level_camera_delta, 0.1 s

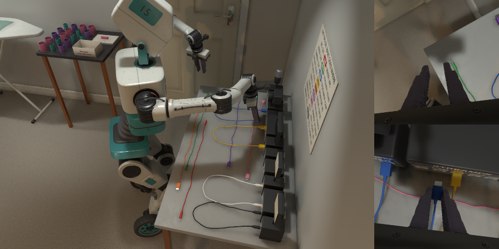R 360 1098 1231, 28 96 -7, -22 0 -98, 19. L 68 988 1564, 16 96 25, 84 0 -55, 29. Base. Camera 1159, -1 68 74, 100 2 0

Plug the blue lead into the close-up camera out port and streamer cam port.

R509510498500500499481 B500500500
